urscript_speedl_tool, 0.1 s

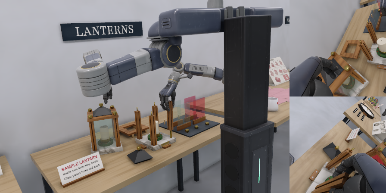R 112 383 1283, 3 100 2, -74 4 -68, 19, tips 14 31 126, 23 66 125, 3 65 124, -10 40 66, -21 39 59. L -204 266 1126, 1 100 0, -3 0 -100, 62, tips 15 -8 125, 24 -85 125, 6 -85 126, -10 -40 66, -21 -39 60. Base. Camera 591, -2 23 97, 100 8 0

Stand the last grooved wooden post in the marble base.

speedl(in_tool([0.002, 0.000, 0.103, 0.00, 0.00, 0.00]), a=5) # right
rq_move(244) # right
set_thumb([0.000, 0.000, 0.000]) # right
set_index([0.000, 0.000, 0.000]) # right
set_middle([0.000, 0.000, 0.000]) # right
set_ring([0.000, 0.000, 0.000]) # right
set_little([0.000, 0.000, 0.000]) # right
speedl(in_tool([0.000, 0.000, 0.000, 0.00, 0.00, 0.00]), a=5) # left
rq_move(90) # left
set_thumb([0.000, 0.000, 0.000]) # left
set_index([0.000, 0.000, 0.000]) # left
set_middle([0.000, 0.000, 0.000]) # left
set_ring([0.000, 0.000, 0.000]) # left
set_little([0.000, 0.000, 0.000]) # left
set_base([0.000, 0.000, 0.00])
